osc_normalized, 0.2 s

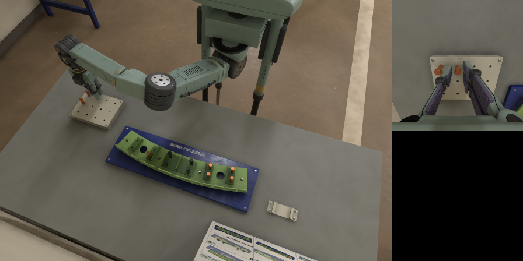R 486 -495 924, 0 0 -100, 0 100 0, 24. Base. Camera 985 176 1823, -45 -20 -87, -36 93 -3

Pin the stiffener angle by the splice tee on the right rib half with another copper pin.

[0.000, 0.000, 0.000, 0.000, 0.000, 0.000, 0.87, 0.000, 0.000, 0.000]
